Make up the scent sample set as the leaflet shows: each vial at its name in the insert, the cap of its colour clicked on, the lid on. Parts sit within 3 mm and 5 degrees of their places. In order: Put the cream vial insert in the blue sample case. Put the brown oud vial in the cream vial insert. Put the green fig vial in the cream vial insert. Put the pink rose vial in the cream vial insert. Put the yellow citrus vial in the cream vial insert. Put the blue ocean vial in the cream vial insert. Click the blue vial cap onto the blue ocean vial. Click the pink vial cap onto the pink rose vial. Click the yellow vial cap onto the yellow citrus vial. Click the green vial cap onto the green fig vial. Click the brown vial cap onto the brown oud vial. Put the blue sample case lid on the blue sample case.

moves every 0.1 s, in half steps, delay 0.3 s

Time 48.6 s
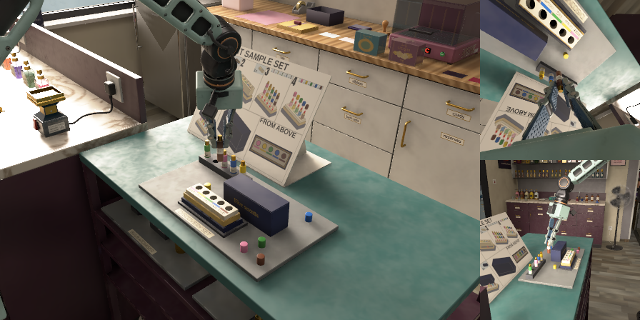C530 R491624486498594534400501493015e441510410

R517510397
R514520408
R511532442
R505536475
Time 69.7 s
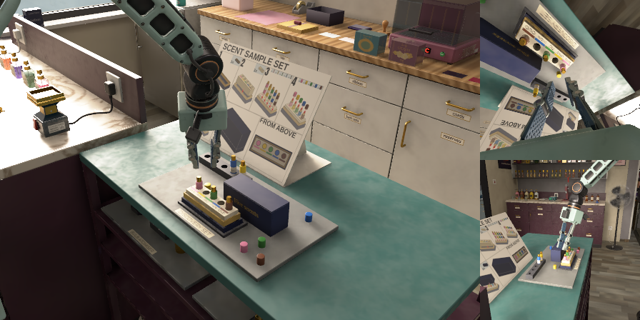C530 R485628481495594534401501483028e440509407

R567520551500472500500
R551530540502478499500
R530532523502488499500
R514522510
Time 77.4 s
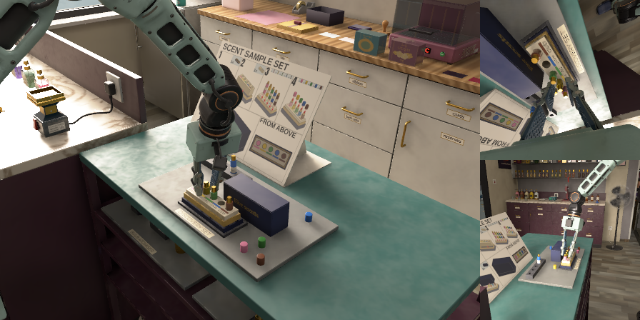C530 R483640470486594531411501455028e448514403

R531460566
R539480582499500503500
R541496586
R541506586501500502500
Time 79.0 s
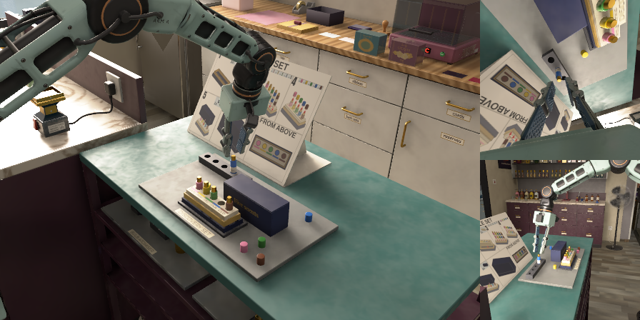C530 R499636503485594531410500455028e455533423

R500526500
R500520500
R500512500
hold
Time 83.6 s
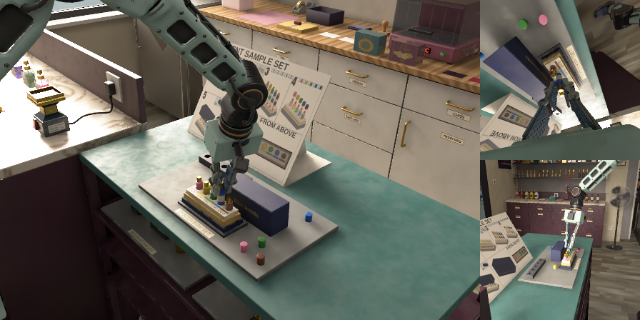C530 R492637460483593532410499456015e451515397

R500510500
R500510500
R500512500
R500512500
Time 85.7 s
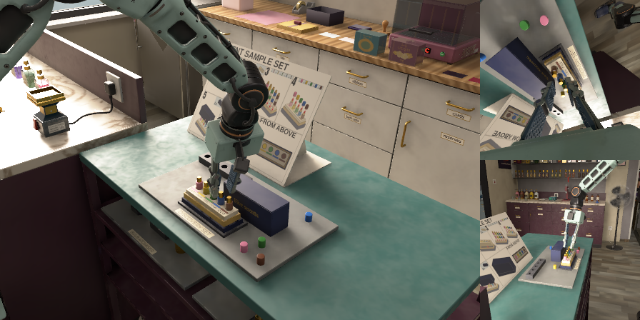C530 R496633460485594532409500459028e450514396

R610500495500534500500
R609508496500534500500
R604518497500532500500
R593540497501530497500
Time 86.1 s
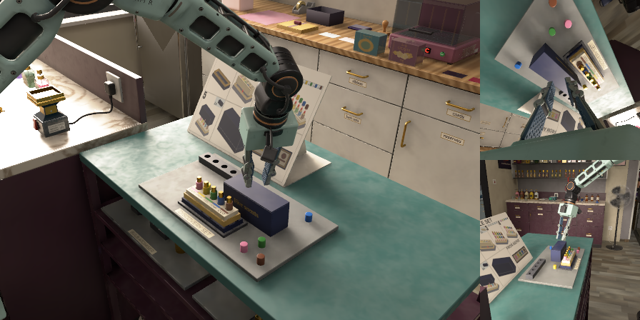C530 R517630459493594534402499482028e456520398

R574564498501524497500
R548570499501516497500
R524560500
R506536501
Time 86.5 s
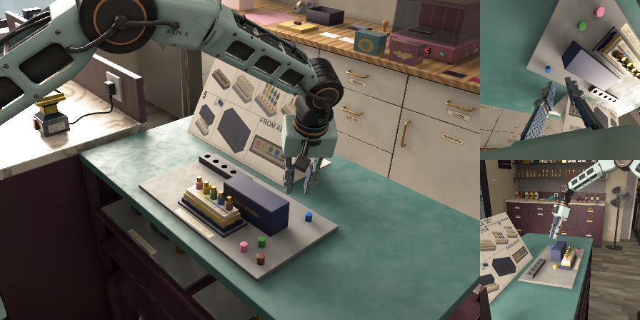C530 R537638459500594535400499503028e465534402

R500514500
hold
R500500500500502500500
hold
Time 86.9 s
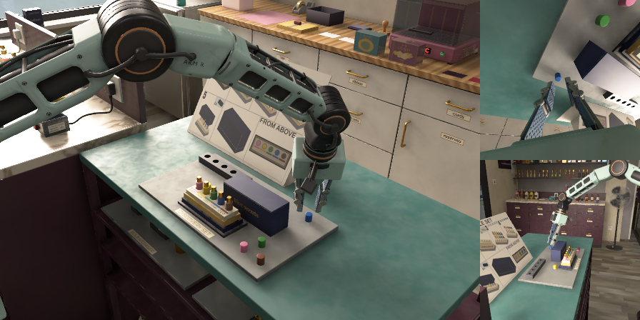C530 R540647459502594535400499506028e468540402

hold
R503512501
R503526501
R503532501
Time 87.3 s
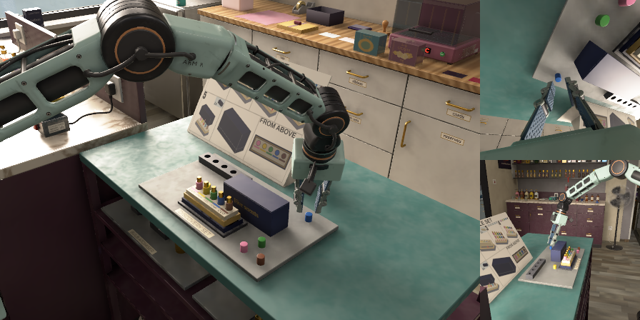C530 R540647459502594535400499507028e468540402

R502524499
R499514498
hold
hold
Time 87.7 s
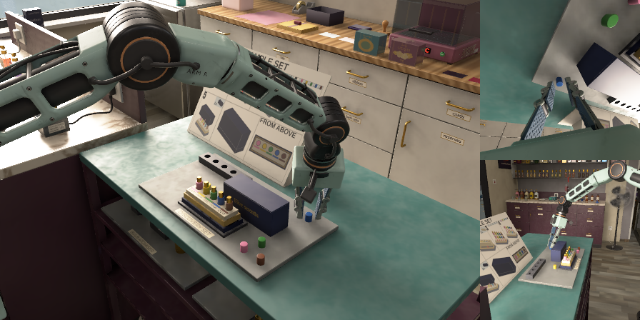C530 R541652459502594535400499507028e469544403

hold
R501500502499500498480
hold
R500500500500500500500
hold
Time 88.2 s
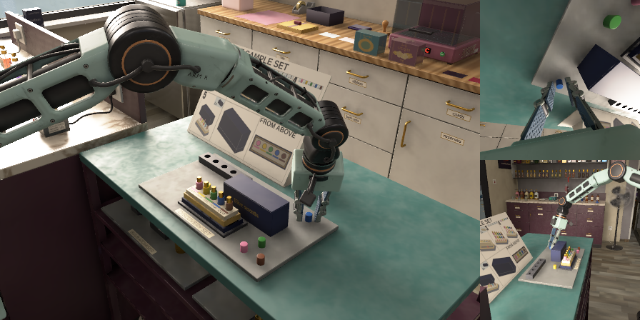C530 R540653459502594535400500507026e469544403

hold
hold
R498488501
R497470499
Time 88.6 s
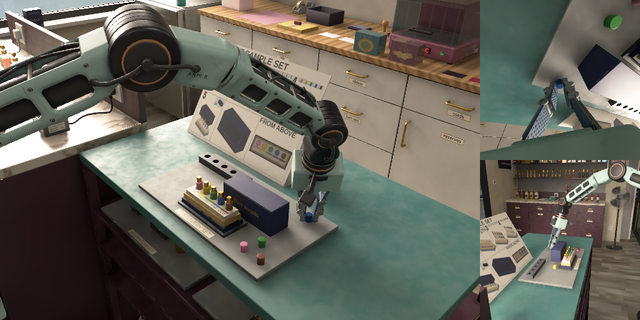C530 R540653459502594535400500507015e469544403

R490446500
R478426500501498502500
R458420502501496502500
R433432502498494501500
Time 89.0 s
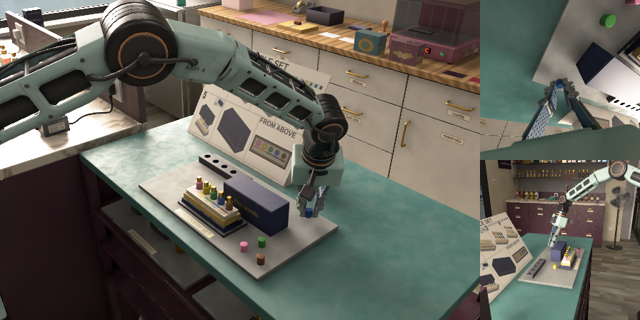C530 R540647459503594535400500507015e467539402

R416456504498494501500e447424497
R404476505498492501500e447434497
R399492504499490503500e451442492
R399498504499490503500
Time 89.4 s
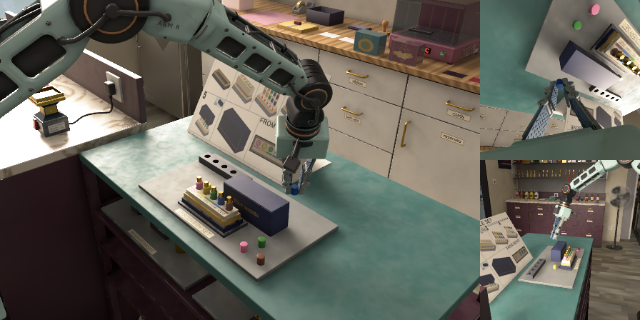C530 R527632459502594535400500504015e458523400

R403502503499492503500
R405504502498492501500
R419506502500494500500
R443510502500496500500
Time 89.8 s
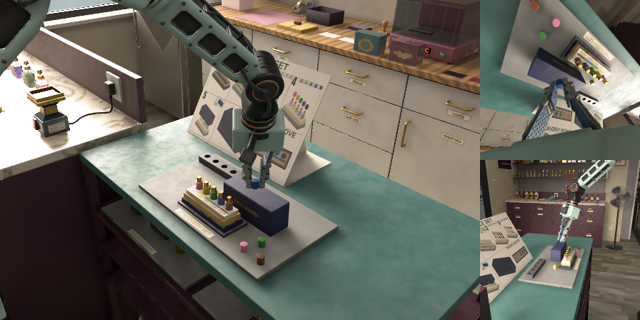C530 R505631460499594535400500497015e447511398

R471510500
R490506500499498503500
R497502499
hold
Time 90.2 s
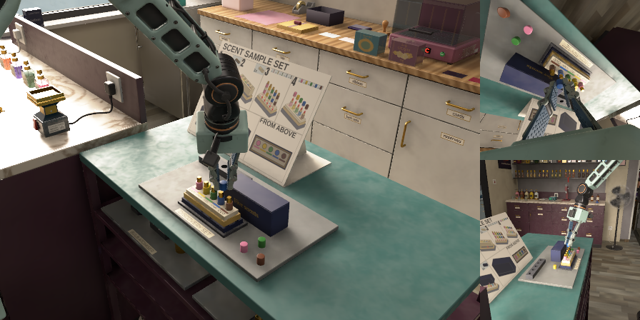C530 R492633460499594535400501494015e442507397

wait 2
R501502502
R499506503
R499510503
R500510500
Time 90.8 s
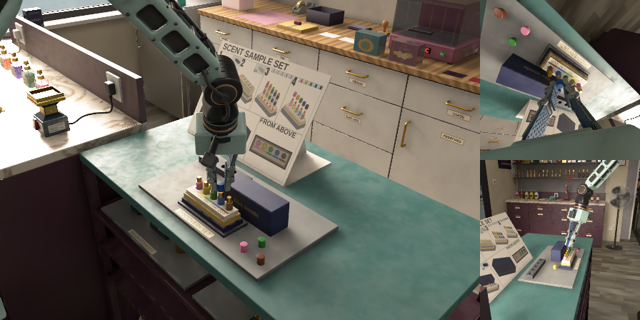C530 R492633460497594535400500494015e443507397

R500510500
R499512498
R500512500
R500512500
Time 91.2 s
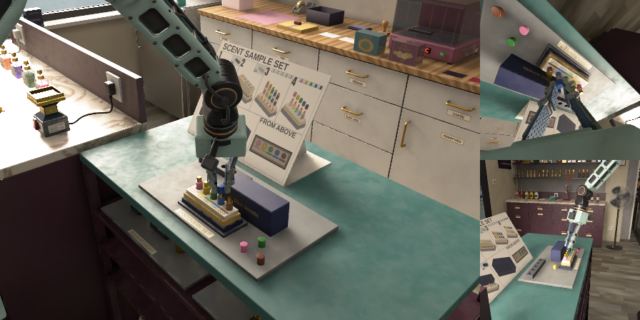C530 R492635460497594535400500493015e444508398

R500510500
R500510500
R500516500
hold
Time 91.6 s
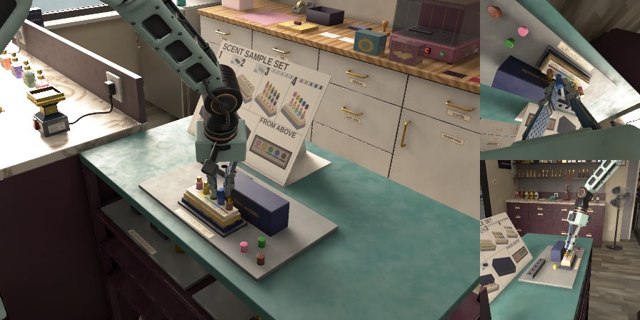C530 R492637460497594535400500493015e445509398

R499510498
R500508500
R498504501
R498502501499500498500
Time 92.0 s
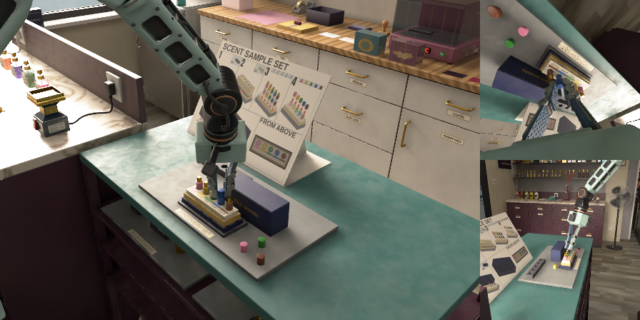C530 R492638460498594535400500493015e445509398

hold
hold
hold
R500502500500500500513
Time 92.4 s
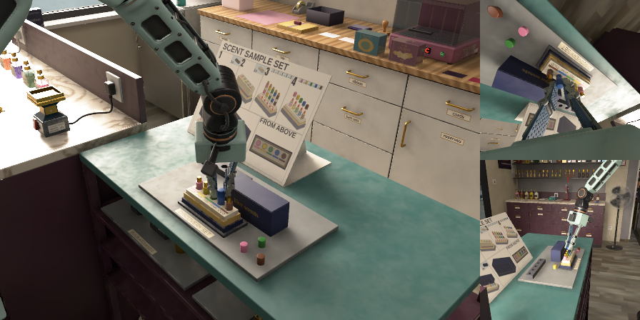C530 R492638460498594535400501493015e445509398

hold
hold
hold
R500490500
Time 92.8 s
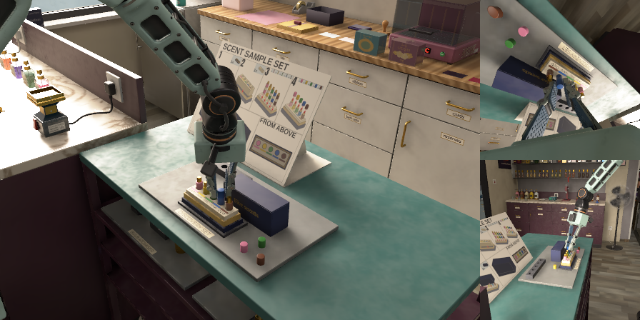C530 R492638460498594535400501493027e445509398

R502472499
R508464483500508500500
R520468455497520499500
R527478433496526501500
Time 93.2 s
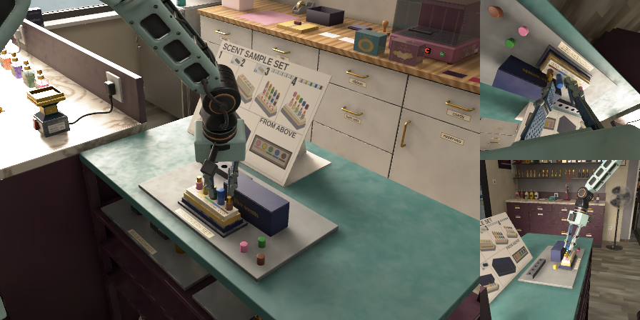C530 R492635460498594535400501494028e443508397

R531488425497530502500
R533506424497532502500
R532526427497530502500
R528548438498526501500
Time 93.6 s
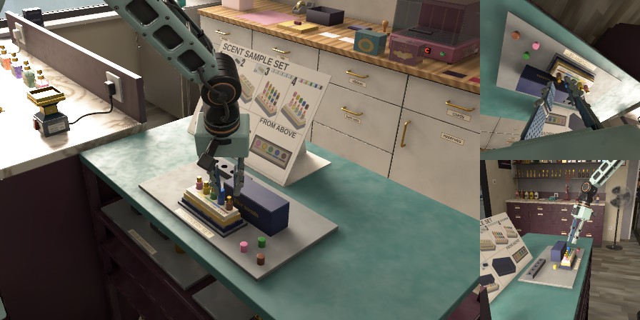C530 R497630448504594533401501512028e439503393

R520566455498518501500
R510564476497510499500
R505550489
R501528497499502498500
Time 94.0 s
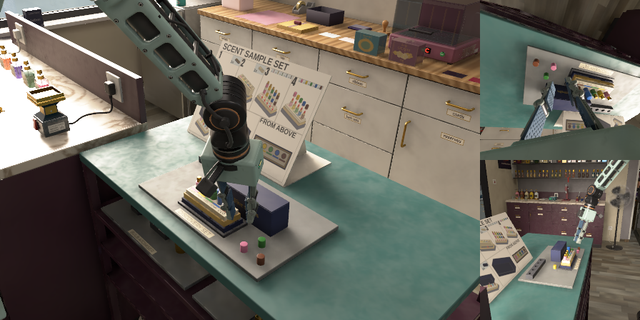C530 R503639435509595530405499530028e444507390

R499512498
hold
hold
hold
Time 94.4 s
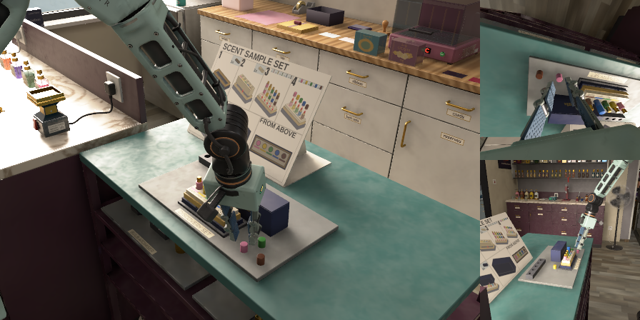C530 R503647433510595529405500532028e448510390

R501512502
R503524501
R502528499
R500524500
R498514501
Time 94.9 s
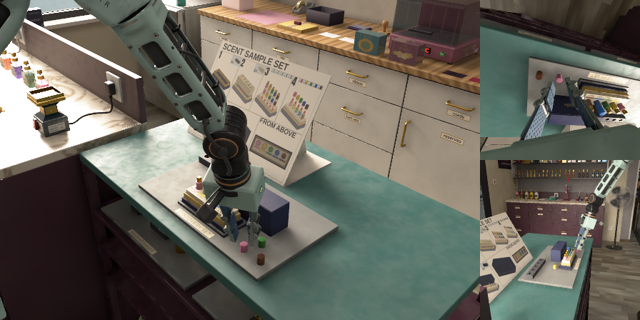C530 R503648434510595529405500532028e450512390

hold
hold
R500500500500500500479
hold
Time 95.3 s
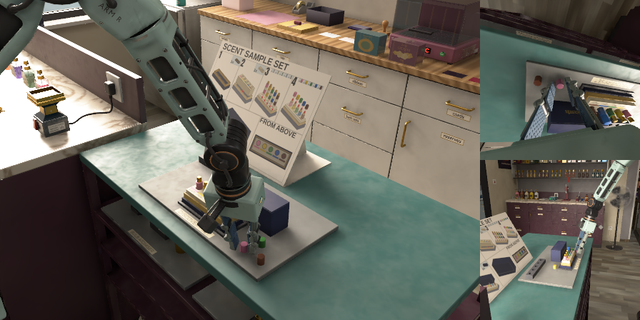C530 R503652434510595529405500532028e452514390

hold
hold
hold
hold
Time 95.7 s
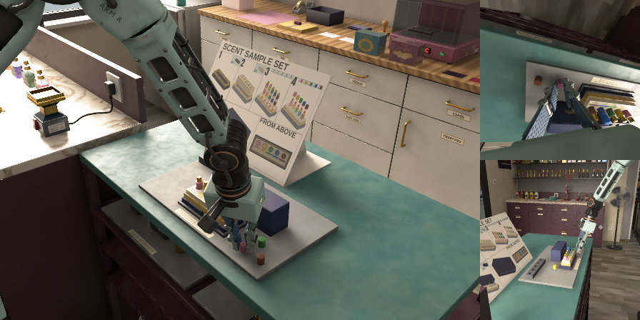C530 R503652434510595529405500532015e452514390

R500496500
R500480500
R498456501
R496430508500498500500
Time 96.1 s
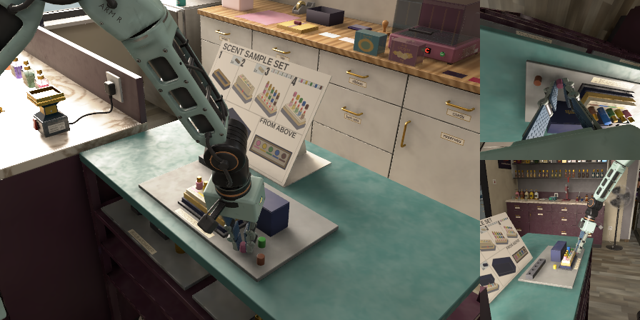C530 R503652434510595529405500532015e452514390

R491412518500494500500
R476422543500488500500e444462524
R460446566498482501500e455476530
R451472584498478501500e474490532
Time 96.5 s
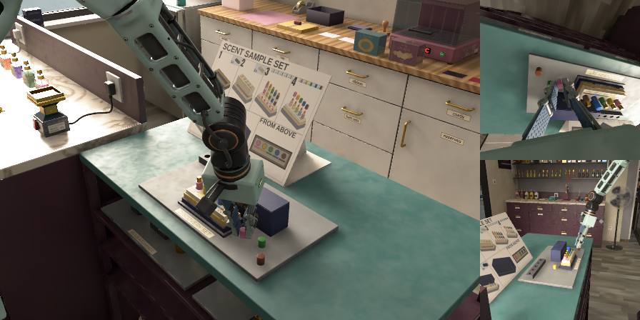C530 R502639435510595530405501530015e443506390

R450492590501476502500e488500532
R447500592501476502500e495504535
R447500592501476502500
R448500591502476499500
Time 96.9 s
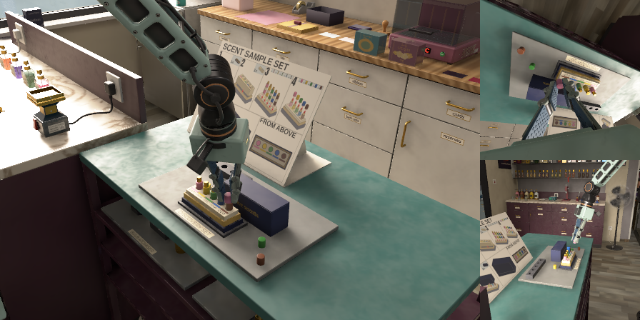C530 R493631452505595530401500515015e436503398

R451504584502478499500
R464508564500484500500
R478512539501490502500
R490510517
